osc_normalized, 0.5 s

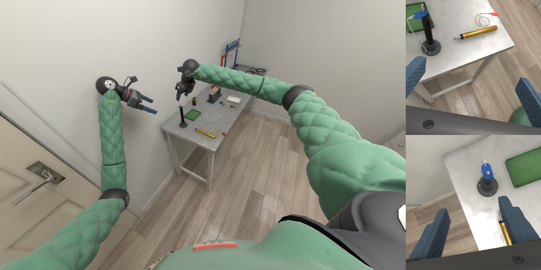R 912 -90 298, 37 26 -89, 57 -82 0, 60. L 821 85 315, 11 -73 -67, -99 -17 3, 110. Camera 145 -22 737, 67 -18 -72, -25 -97 0

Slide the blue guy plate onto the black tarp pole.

done
